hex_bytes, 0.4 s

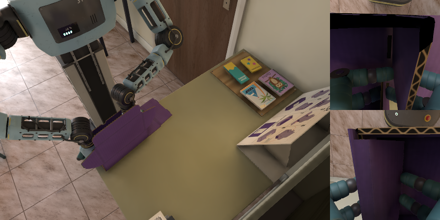R -315 938 407, 0 100 1, 73 -1 68, 34, tips 19 -23 109, 19 27 112, -19 28 113, -19 -24 109. L -164 946 532, 11 99 -11, 73 -1 69, 0, tips 19 18 108, 19 4 100, -19 -7 108, -19 7 107. Base. Camera 938, -4 83 55, 100 5 0

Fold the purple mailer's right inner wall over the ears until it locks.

7FB7CC809800800800B728008127FA8007E57FD8007EC7FA8008417F4800800800800800800FF7800800800800800800800800800800800800800800800
